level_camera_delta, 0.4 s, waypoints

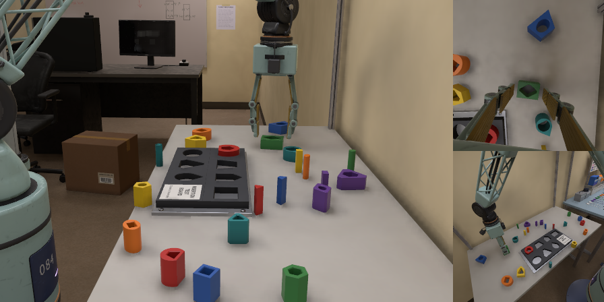R 138 323 1286, 0 100 0, 98 0 -18, 82. Base. Camera 378, 0 29 96, 100 -1 0

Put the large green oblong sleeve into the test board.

R500513500500499500471
